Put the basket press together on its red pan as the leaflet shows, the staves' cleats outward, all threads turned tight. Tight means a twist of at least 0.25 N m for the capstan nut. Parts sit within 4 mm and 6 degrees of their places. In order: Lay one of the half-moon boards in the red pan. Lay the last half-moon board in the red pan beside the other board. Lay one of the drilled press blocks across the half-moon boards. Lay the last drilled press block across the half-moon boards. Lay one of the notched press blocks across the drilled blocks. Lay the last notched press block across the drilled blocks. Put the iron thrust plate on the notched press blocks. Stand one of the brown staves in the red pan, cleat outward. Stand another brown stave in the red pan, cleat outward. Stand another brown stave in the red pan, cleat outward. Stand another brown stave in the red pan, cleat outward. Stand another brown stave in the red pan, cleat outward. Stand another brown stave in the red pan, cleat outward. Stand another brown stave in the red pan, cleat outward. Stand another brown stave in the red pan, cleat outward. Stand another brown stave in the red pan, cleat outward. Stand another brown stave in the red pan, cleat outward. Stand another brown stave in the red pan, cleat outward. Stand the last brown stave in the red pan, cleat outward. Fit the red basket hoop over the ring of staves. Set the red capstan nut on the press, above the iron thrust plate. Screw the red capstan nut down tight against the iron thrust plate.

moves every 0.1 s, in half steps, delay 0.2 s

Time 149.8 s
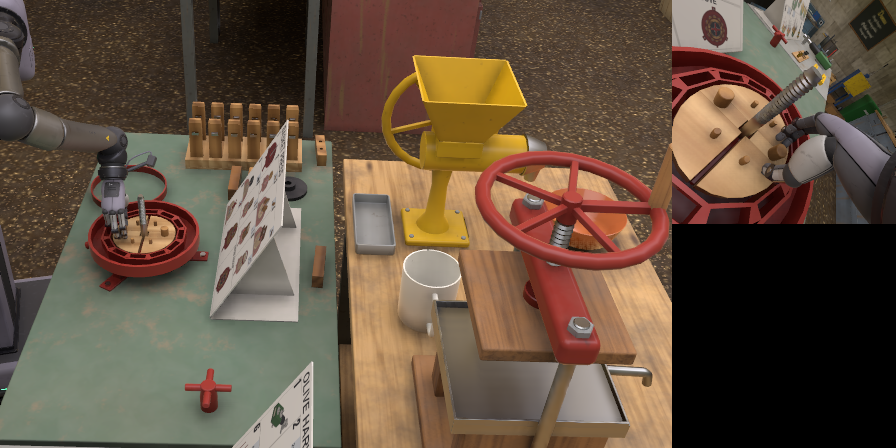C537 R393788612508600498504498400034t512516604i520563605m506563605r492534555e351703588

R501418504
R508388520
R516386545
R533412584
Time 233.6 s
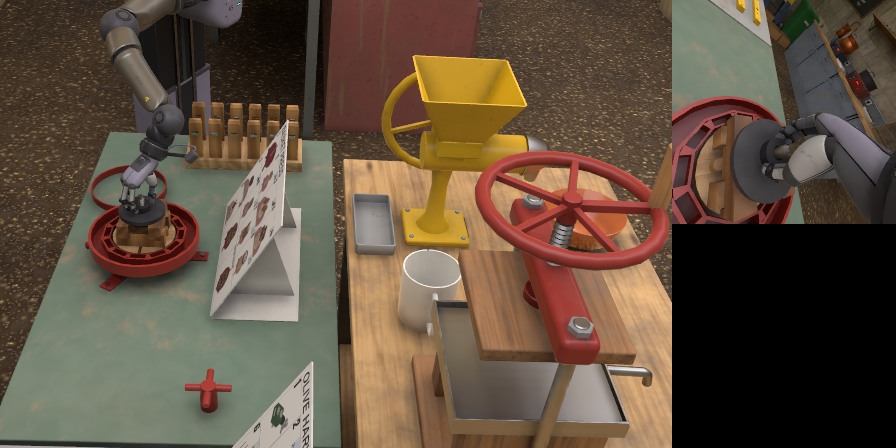C537 R405770612500600501431501428035t513514605i521562605m506562606r492536547e383700690

Rt500491500i499510500m500509500r500499504
Rt500494500i499508500r500498506
Rm500507500r500498507
Ri500501500m499505500
Rm499503500r500500503
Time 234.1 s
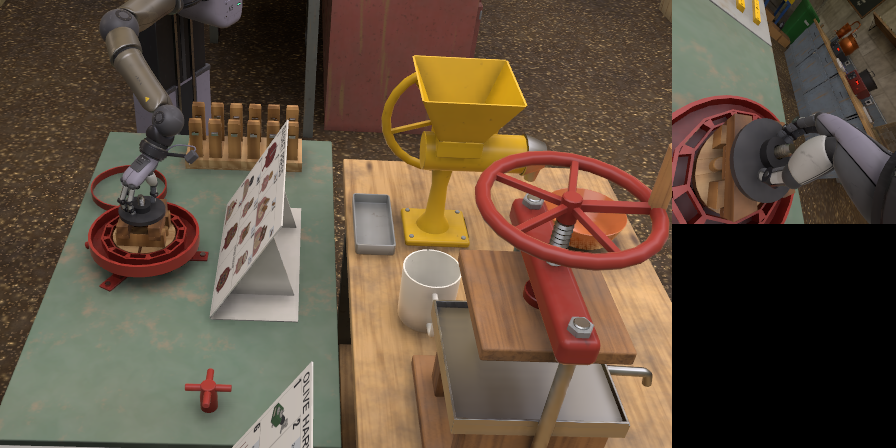C537 R405770612500600501431501428050t513508605i520570606m506570606r492534551e383700690

Rt500501500m499502500
Rm500501500
Rr500500501
Rm500500499
Rm500499499
Rm500498500
hold
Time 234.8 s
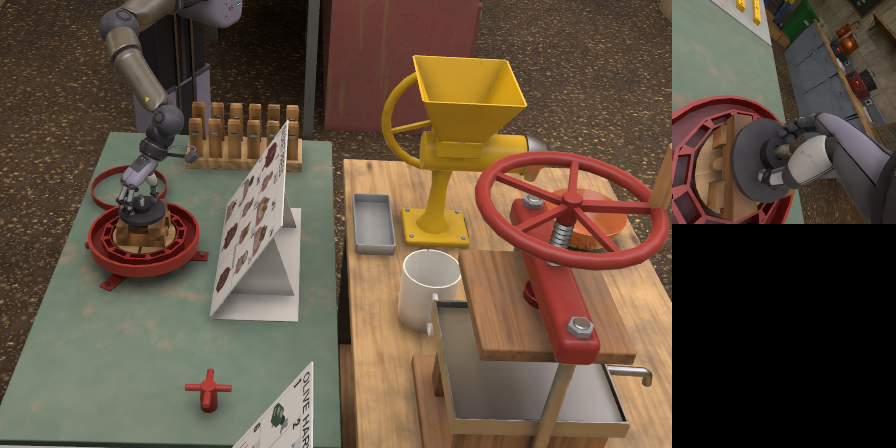C537 R405770612500600501431501428050t513508605i520571606m505571605r492534556e383700690

hold
R500500500
hold
Ri500500499
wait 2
R501458501t500502500i500498500m500499500
R503418506t500510499i499494500m500495499r500500498
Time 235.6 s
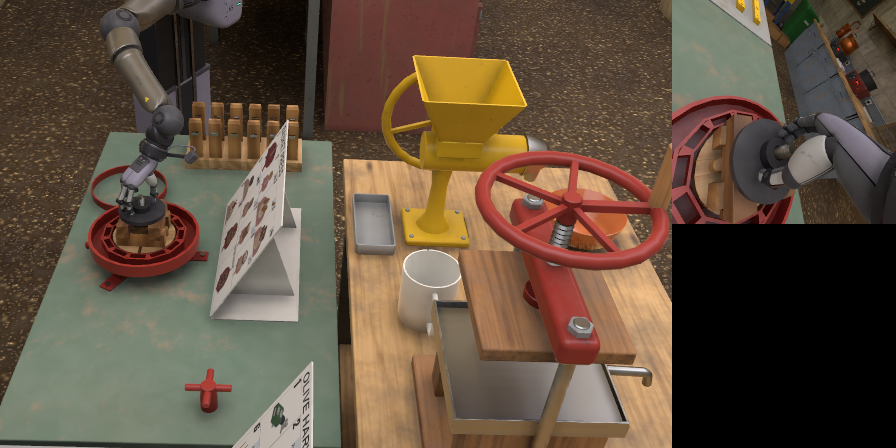C537 R404770612500600501431501428050t513508605i520570605m505571605r492534556e383700690

R512386519t501519498i499490500m500491499
R521386541t501521496i499488499m500489498r500500497
R545420576t500499500i501500500m500500501r500500501
R565460606t499492501i501501500m500500501r500500502
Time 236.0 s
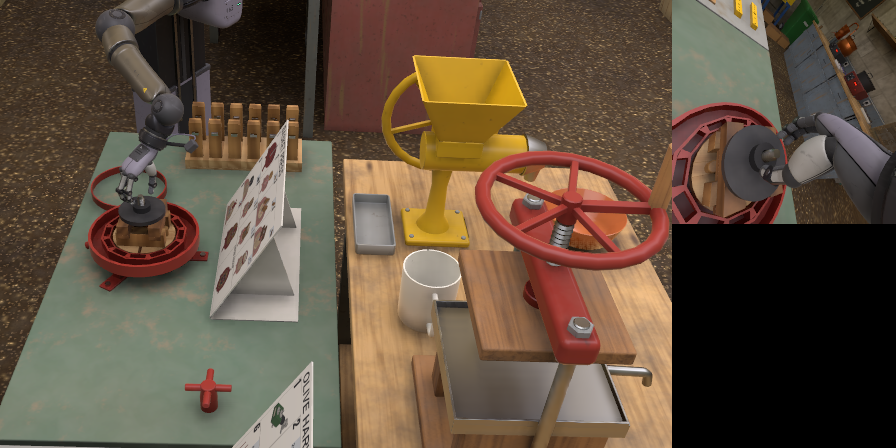C537 R406758613500600501431501428031t513520604i519563605m505565604r492534554e378701692

R580498632500496503500i501503501
R587518643503490503500t499498501i500498501m500497501
R591526647505482506500t500506499i500498500m500498499
R592526649507474507500t500503500i500497500m500497500
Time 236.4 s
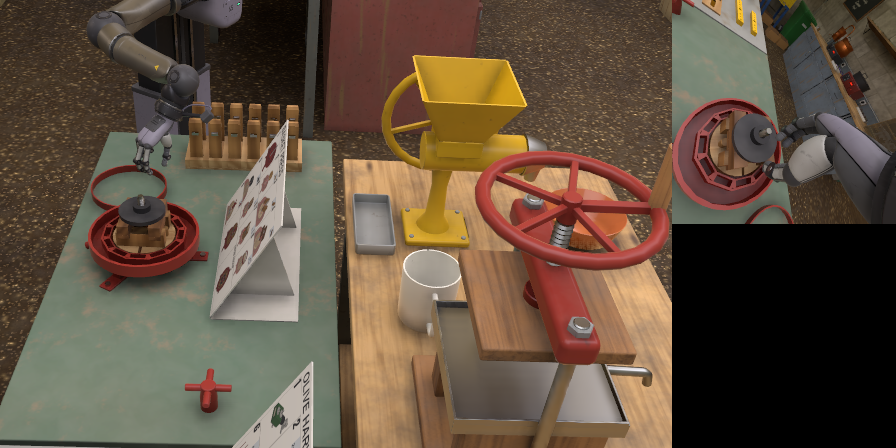C537 R416752629500600501432500427033t513517604i520563605m505563605r492534555e373704695

R597522650508466509500t500505499i500497499m500497499
R597518650508460512500t501510498i499494499m500494499r500500498
R598514652509454513500t500500501i500499500m501500500r499500500
R598512652508450515500t501508498i500496499m500496499r500500499
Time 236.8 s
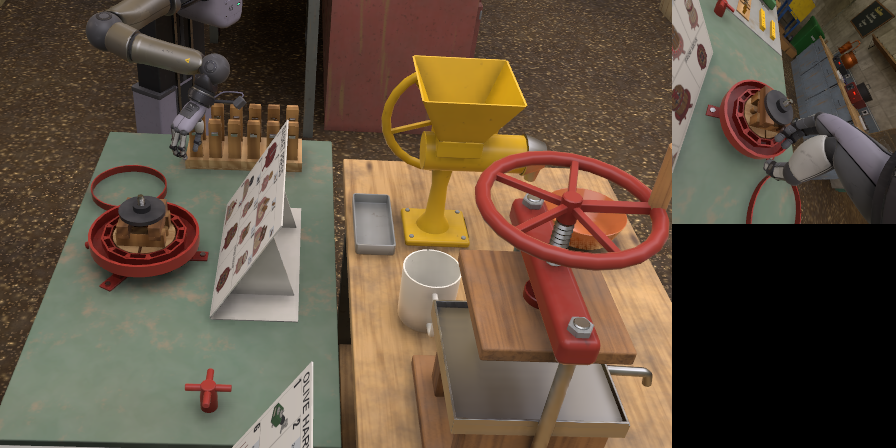C537 R431756653495600503443500418025t513522604i520559605m505559605r492534555e375703693

R598510652508448515500t499495501i500501501m500501501r500500501e599456461
R597508650506448516500i500501501m500500501e622454464
R596510653506450516500e644456471
R596510653505452514500t500497501e668454485
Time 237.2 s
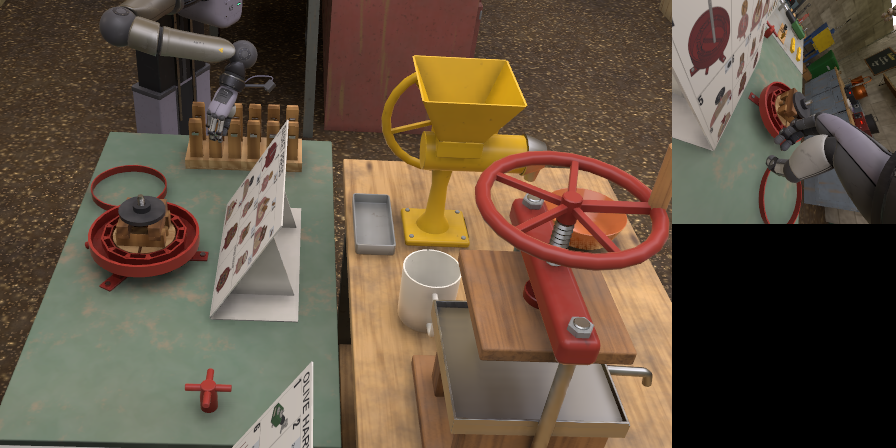C537 R447757677486599504468499405018t513525603i520556605m505557604r492534555e390695687

R596512656504458513500e694444507
R596512656502464511500e709428536
R592512654502474509500e708434565
R588514653501482507500e692460582
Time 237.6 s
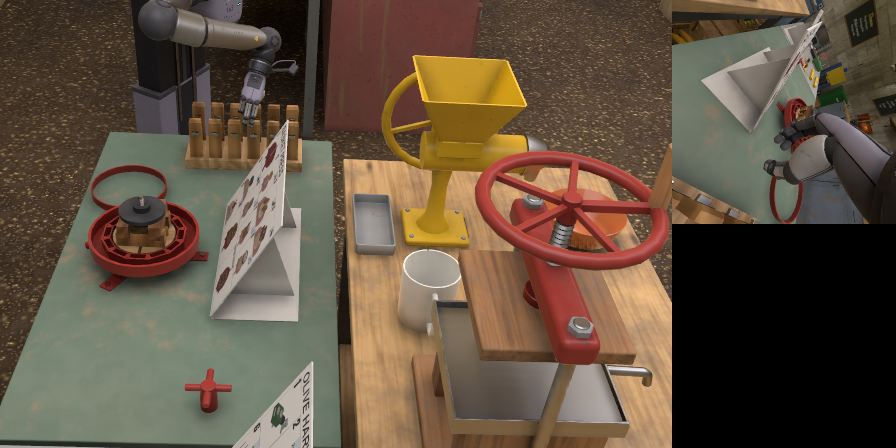C537 R463759701478597501494499400024t513521605i520558606m505558605r492534555e420687686

R585516650e674478598
R579522642e651494606
R563528613e612510587
R542534578
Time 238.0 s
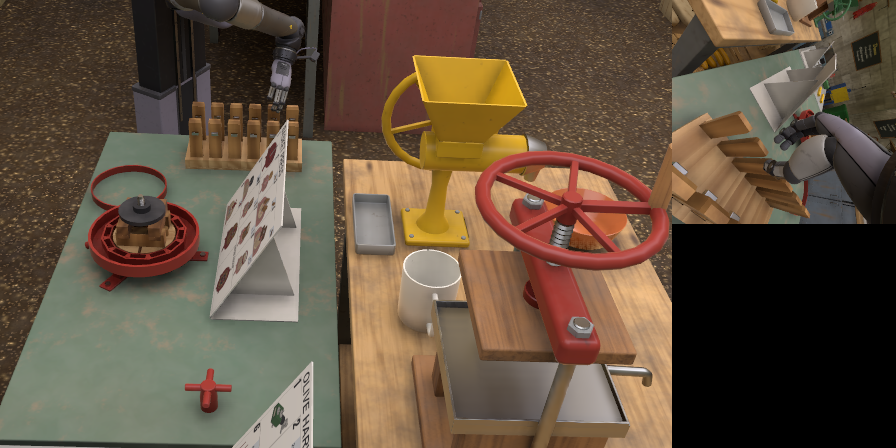C537 R478761725474596498504499400024t513521605i520558606m505558605r492534555e451681701

R521526541
R508516517
hold
R500500503
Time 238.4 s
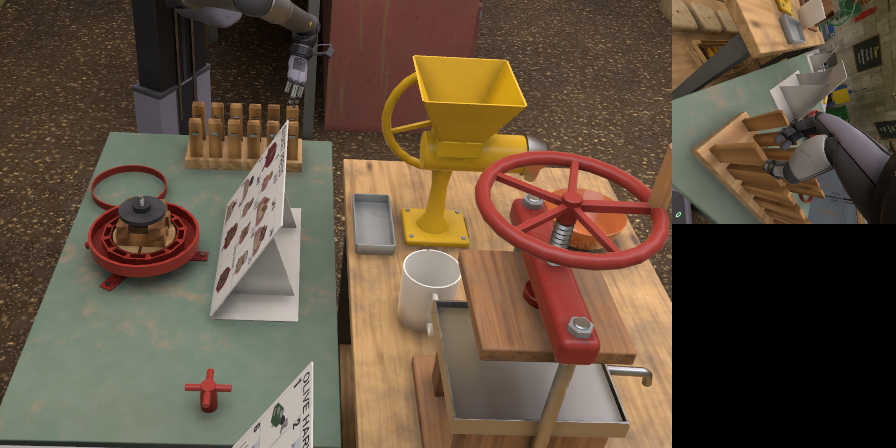C537 R485766737473596499504500400024t513521605i520558606m505558605r492534555e460683708

hold
hold
R499514501t500503500i500498500m500499500
R499528501r500500499
R500540503t500502500r500500501
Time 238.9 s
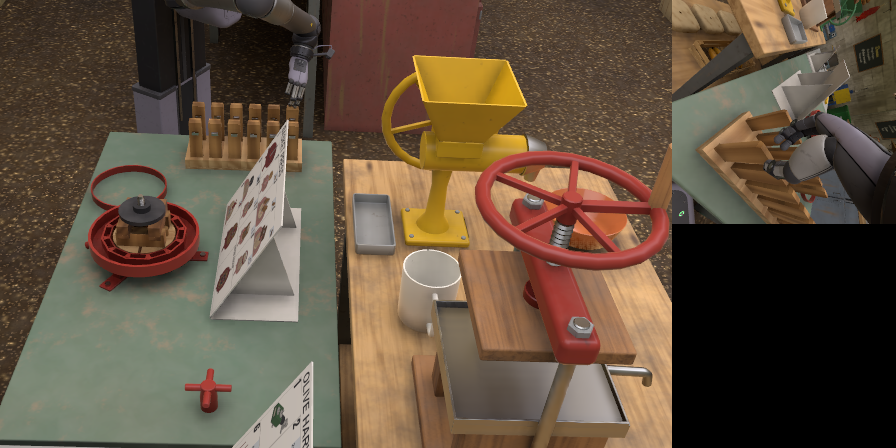C537 R485767737474597499504500400024t513521605i520558606m505558605r492534555e460684709

R501540501t500502500i500498500m500499500r500500499
R501530501i500498500m500497500r500500501
Rt500502500m500499500r500500499
Rt500501500m500498500r500500501
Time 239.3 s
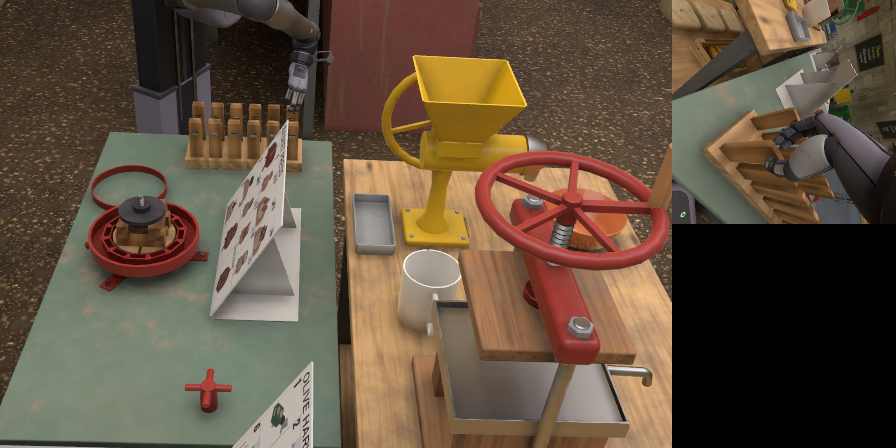C537 R485773737474596499504500400019t513524605i520555606m505557605r492534555e462688710

Rt500504500i500495500m500496500
Rt500505500i500494500m500495500
Rt500505500i500494500m500495500
Rt500505500i500494500m500495500
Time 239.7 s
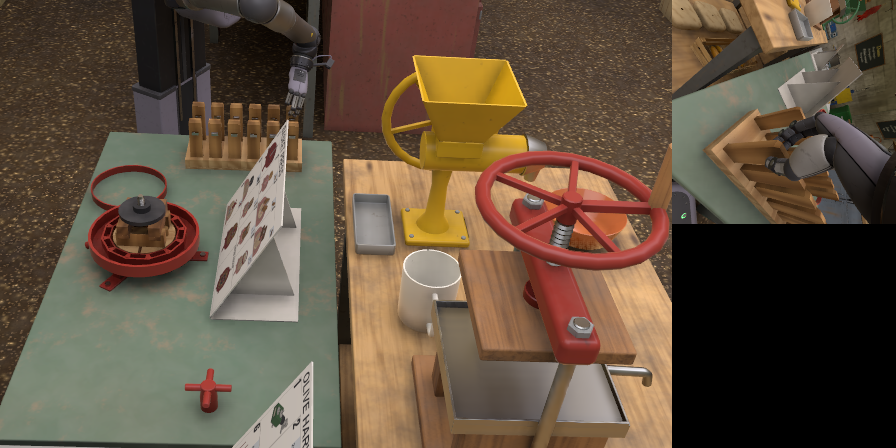C537 R485774737474597499504500400013t513527605i520552606m505553605r492534556e462688710

Rt500500499i500499500m500495500
Rt500504499i500497499m500499499r500500499
Rr500500498
Rm500501499
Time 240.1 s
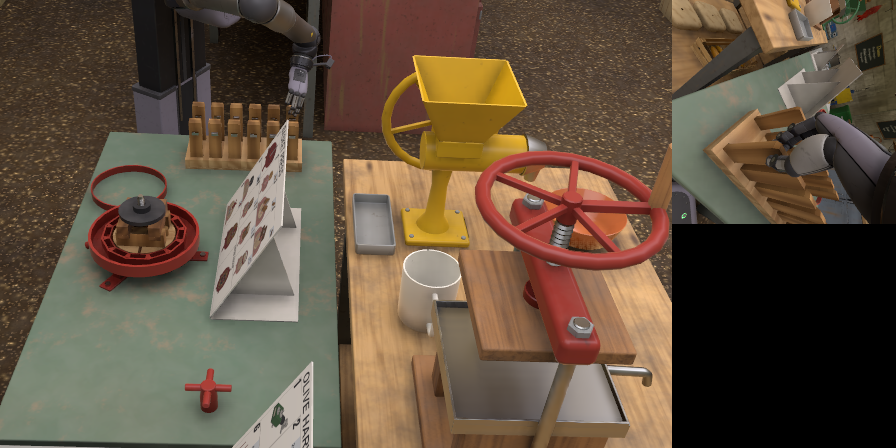C537 R485774737474597499504500400009t513527605i520549606m505549606r492534556e462688710

hold
hold
R499460501e486482488
R499418501e477454486
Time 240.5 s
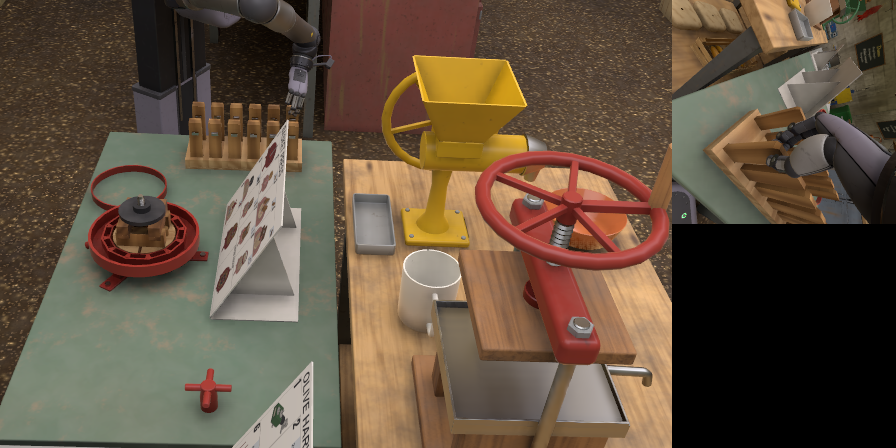C537 R485774737474597499504500400009t513528605i521549606m505551605r492534554e462688710

R499374501e465412491
R496352496e455378504
R484350474499498499500e429372494
R473360446500496500500e402380481
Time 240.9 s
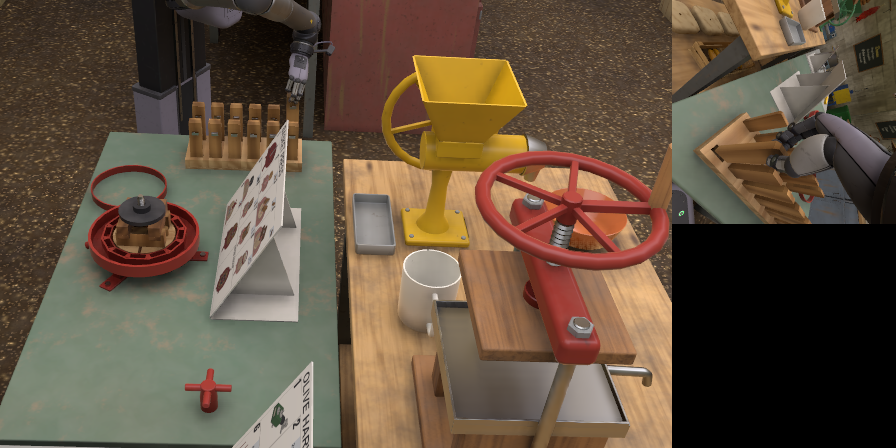C537 R485758737474597499504500400009t512528605i521549606m505551605r492534554e458676709

R456388410500494500500e376408462
R444416383500492500500e357444444
R437446365500490500500e345484431
R433468358499490501500e340516429
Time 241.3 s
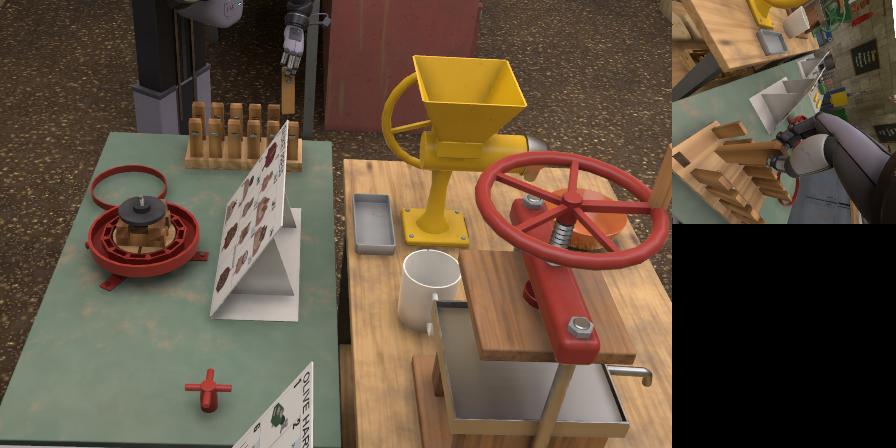C537 R479738724475597498507500400009t512528605i521549606m505551605r492534554e439660704

R432484354499490501500e337542435
R430492352499488501500e337564446
R430498352499488501500e338586456
R430502352499488501500e346618468
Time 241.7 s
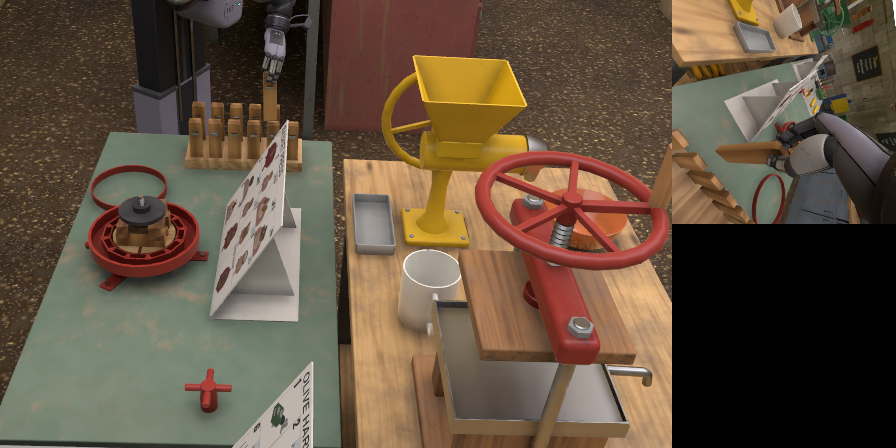C537 R468733700475597497513500401009t512528605i521549606m505551605r492534554e412664693

R432504351499488501500e358646481
R435506351499488501500e374672493
R432508351499488501500e400672510
R429510351497490503500e424648523
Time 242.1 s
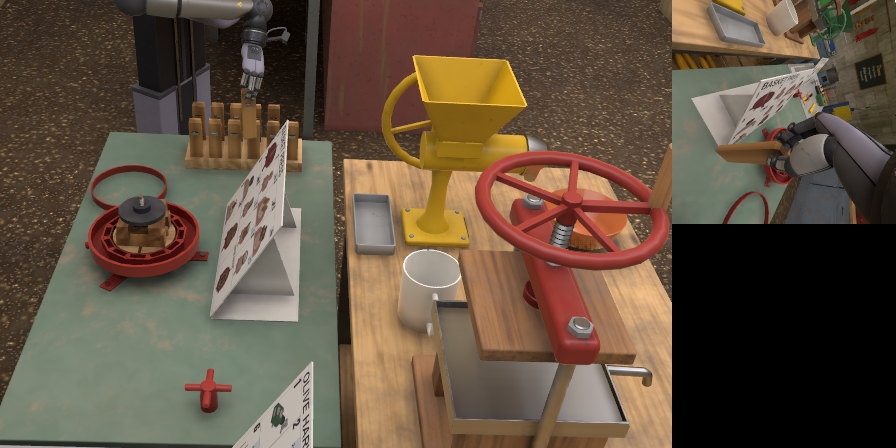C537 R457733676476597496520501402009t512528605i521549606m505551605r492534554e388686689

R426510348497490503500e442604529
R425510347497488503500e453574529
R425510347496488501500e471546521
R425512347496488501500
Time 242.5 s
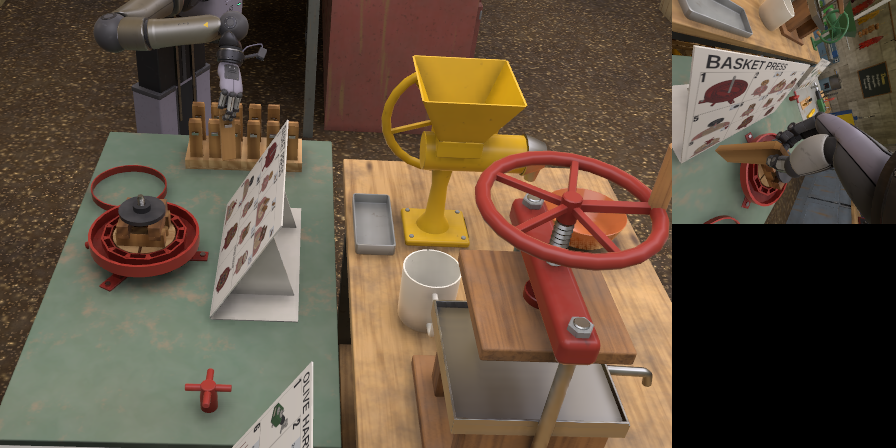C537 R446735652476597495527501404009t512528605i521549606m505551605r492534554e377706693

R426512348496486501500
R426510348497484500500
R425508349497482500500
R425508352497480500500
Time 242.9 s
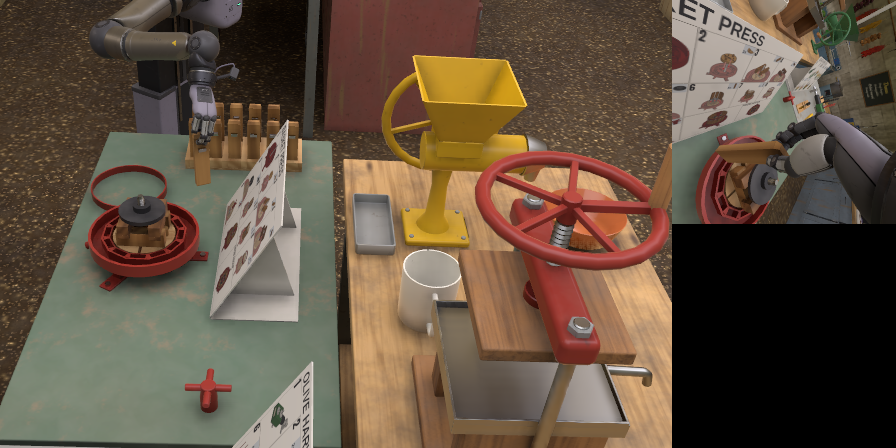C537 R434738627476597492535501406009t512528605i521549606m505551605r492534554e375709695

R426508357497476500500
R430508367497476500500
R441510394496482501500
R457512423493488501500
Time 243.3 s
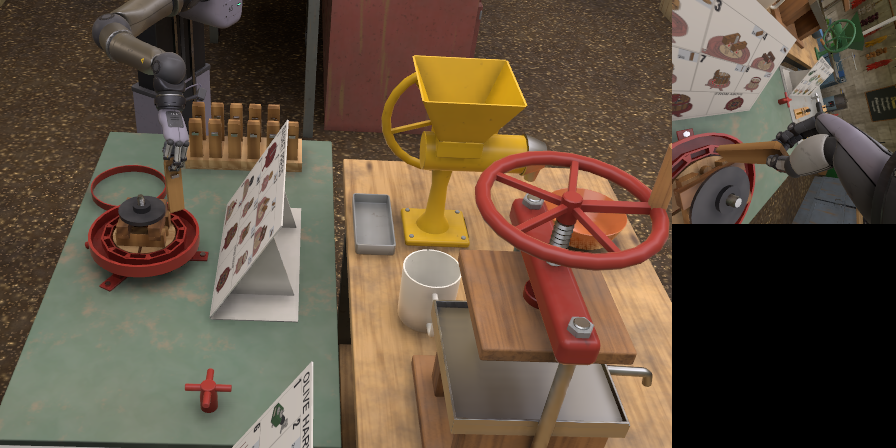C537 R423740606478597491545502411009t512528605i521549606m505551605r492534554e378704692

R476508456
hold
R496498493
hold
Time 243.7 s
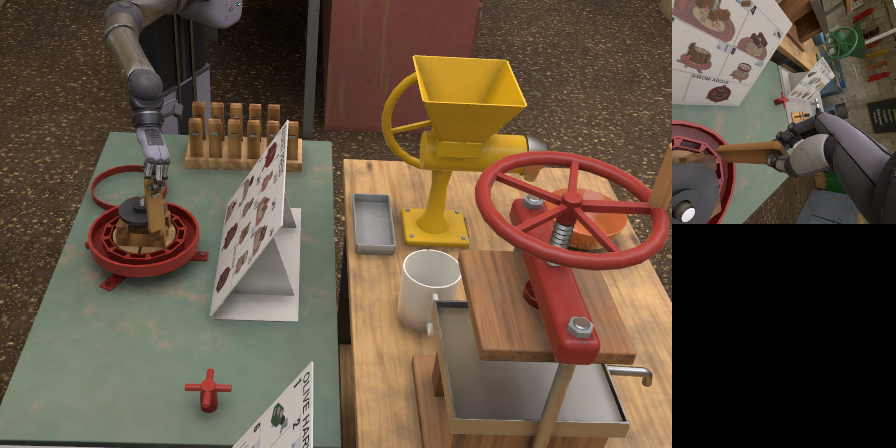C537 R416743594478597487552500414009t512528605i521549606m505551605r492534554e387693688

hold
hold
R501498504
hold
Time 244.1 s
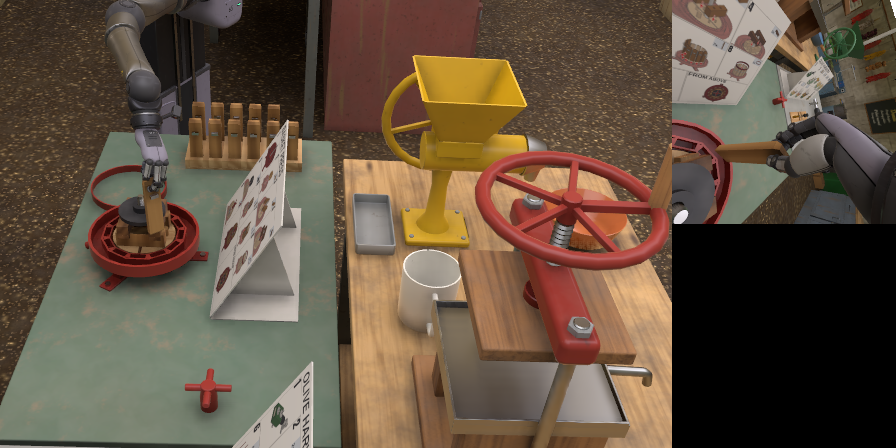C537 R416742593478597487552500414009t512528605i521549606m505551605r492534554e387693688

hold
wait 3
R500496506
hold
hold
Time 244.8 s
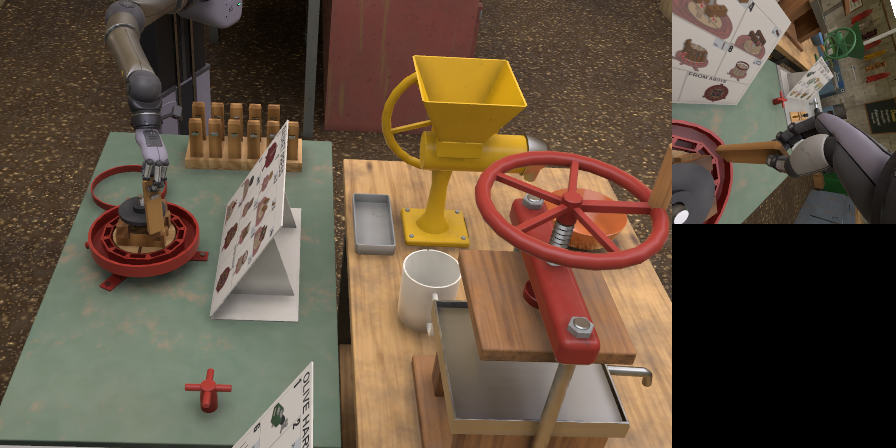C537 R416743593478597487552500414009t512528605i521549606m505551605r492534554e387693688

hold
hold
R500532506497510500500
R500566508496518501500
R500588508496518501500
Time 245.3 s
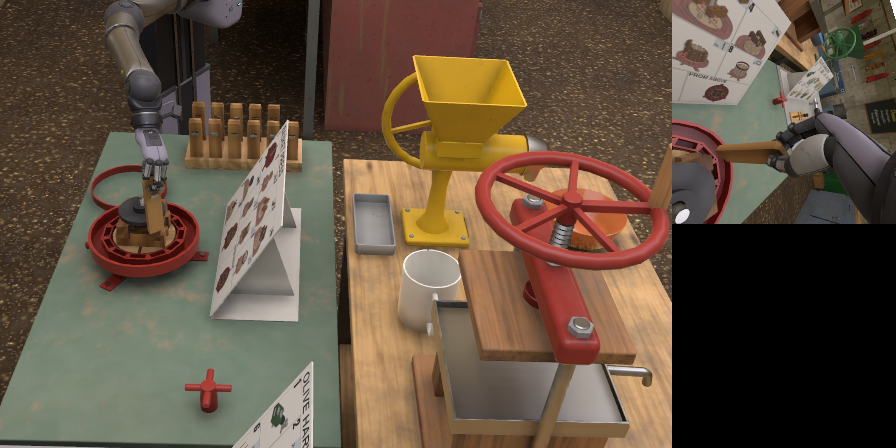C537 R416742594478597487552500414009t512528605i521549606m505551605r492534554e387694688

R501586507
R501558504
R501530504
R500510503
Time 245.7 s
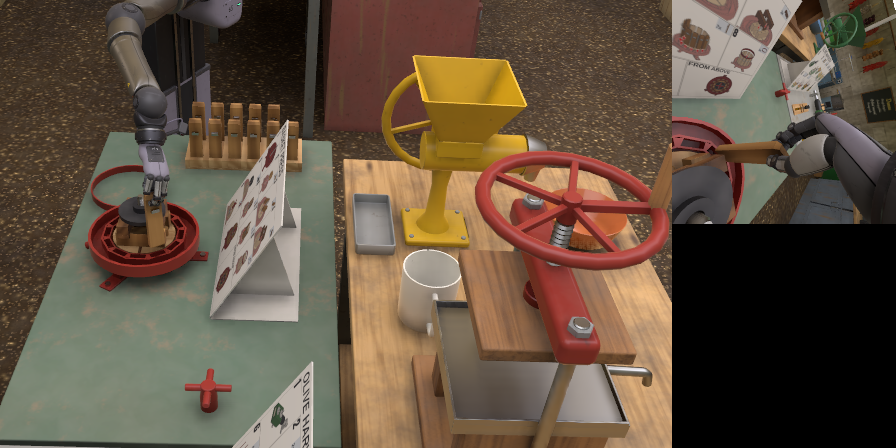C537 R416756594476596487544498410009t512528605i521549606m505551605r492534554e389695688

R498506504
R500508503
R501510504
R501512504
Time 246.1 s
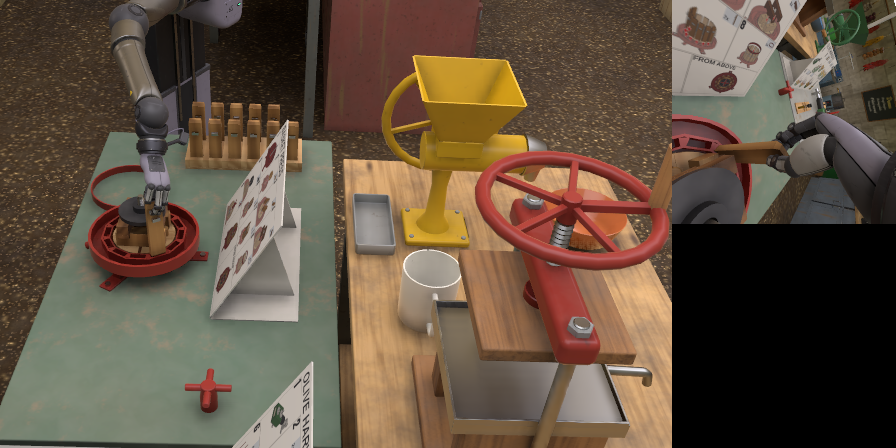C537 R416759594477596487544498410009t512528605i521549606m505551605r492534554e390695687

R501510504
R500508503
hold
hold
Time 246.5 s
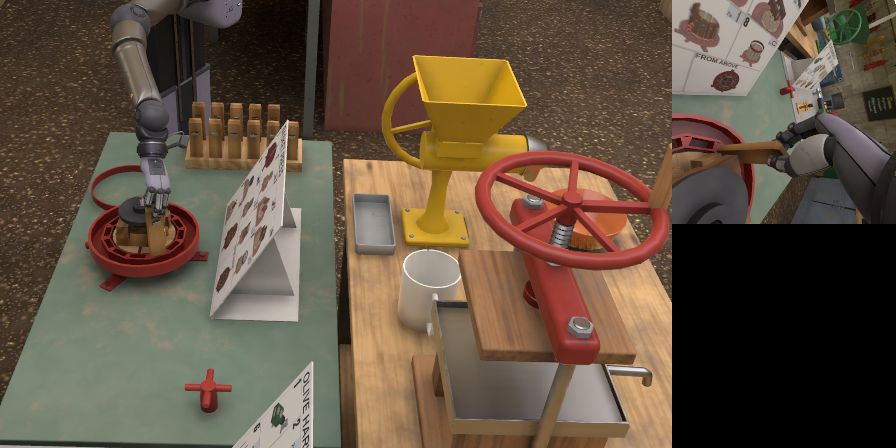C537 R416761594476596487544498410009t512528605i521549606m505551605r492534554e391695687

hold
hold
R501508504
R501518504
R501518504
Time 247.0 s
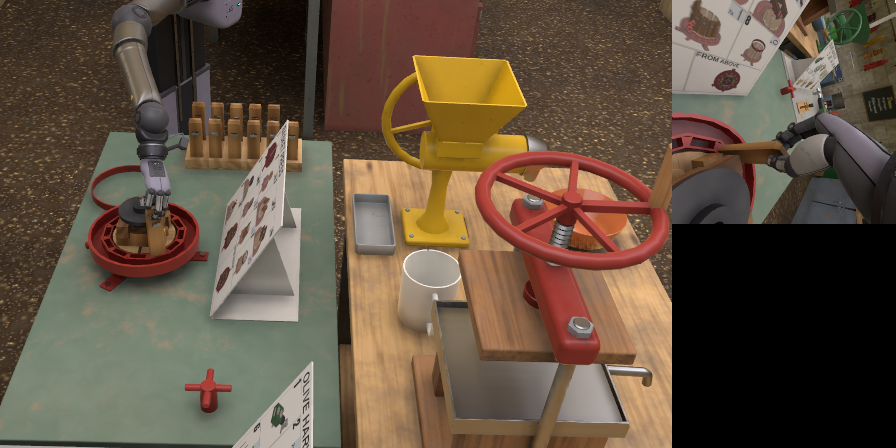C537 R416762594477596487544498410009t512528605i521549606m505551605r492534554e391695687

Rt501503499i499498499r500500499
Rt500501500i500499500r500500499
Rt500499500i500501500m500501500r500500501
Rt500498500i500502500m500503500r500500501
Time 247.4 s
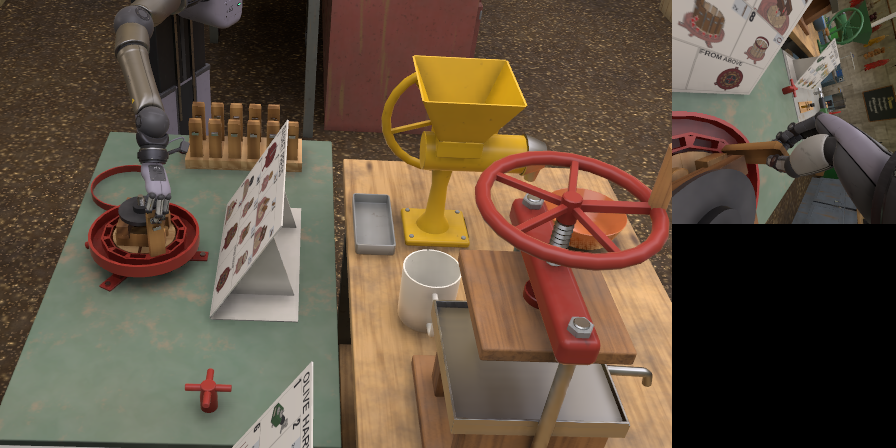C537 R416764594476596487544498410009t512528605i520549606m505551605r492534554e392696687

Rt500497500i500504500m500504500
R500498503t500495500i500505500m500505500
Rt500495500i500507500m500504500
Rm500502500r500500501
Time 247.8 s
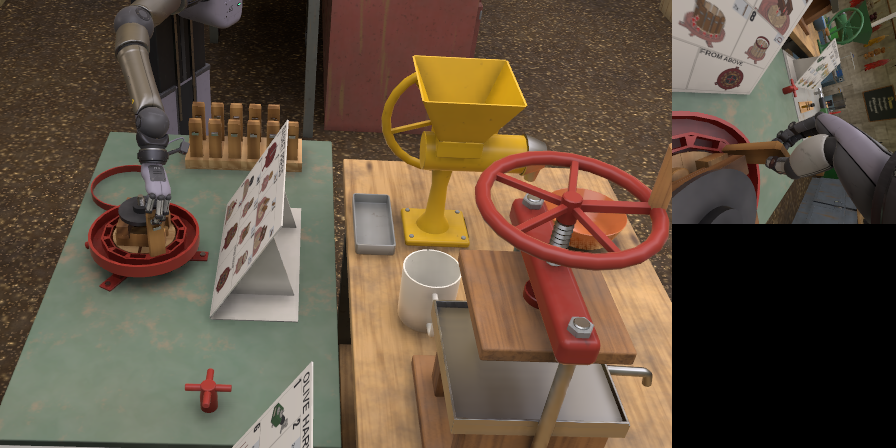C537 R416765594476596487544498410016t512525605i521553606m505555605r492534554e392696687

Rt501499499i499502499
hold
hold
hold
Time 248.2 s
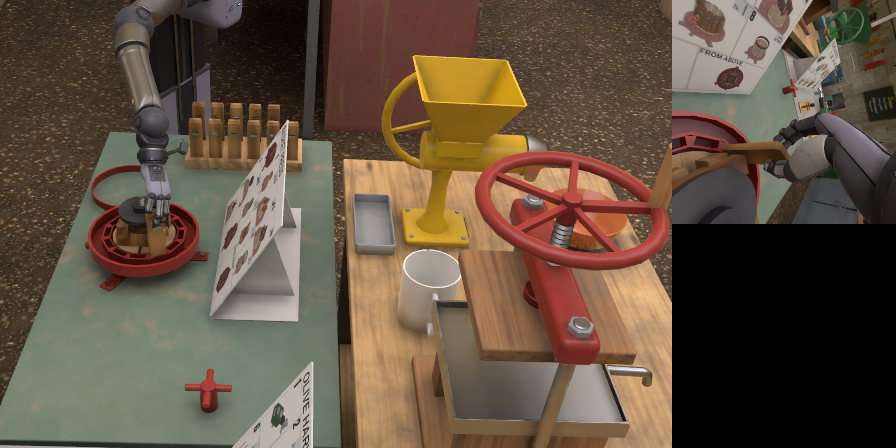C537 R416765594476596487544498410022t513522604i520557605m505557605r492534555e392696687

hold
hold
R501456504
R503414506500502500500
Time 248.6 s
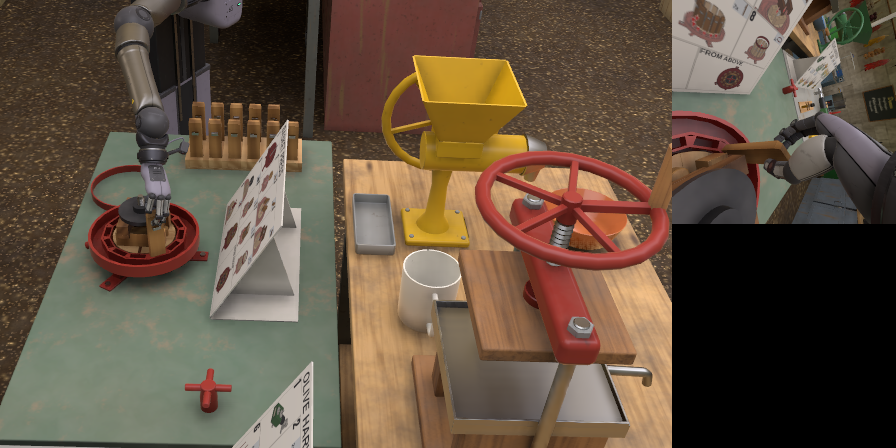C537 R416765594476596487544498410022t513522604i520556605m505557605r492534555e392696687

R509376516
R518364532500504500500
R540378564501510501500
R562400595501516501500e454548518
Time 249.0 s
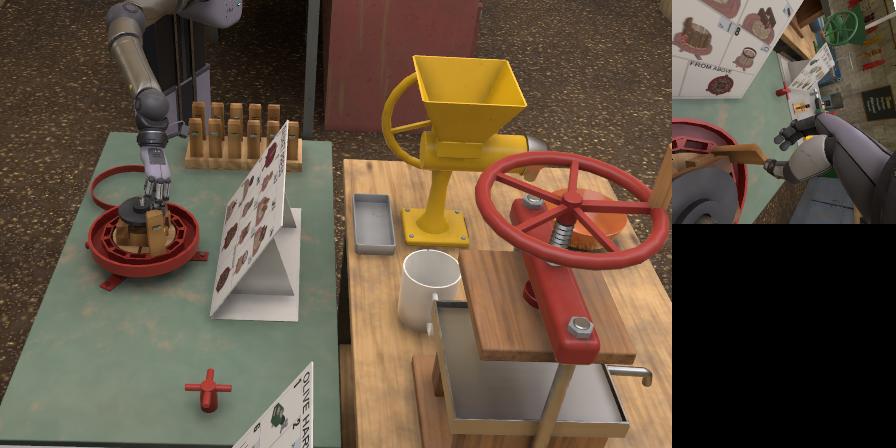C537 R417749596477596487543498410022t513522604i520556605m505557605r492534555e385695689

R577430622500522500500
R581456640500524500500
R578482651500524500500
R575502656501520501500
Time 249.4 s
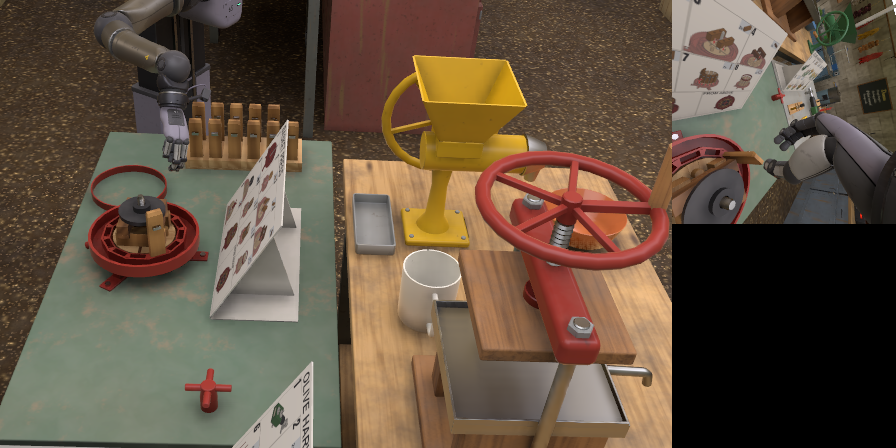C537 R428736613476596490534499406022t513522604i520556605m505557605r492534555e378704692

R571518660501518501500
R566528662503516500500i500501500
R562534663503514500500
R561538664503512500500t500499500m500501500
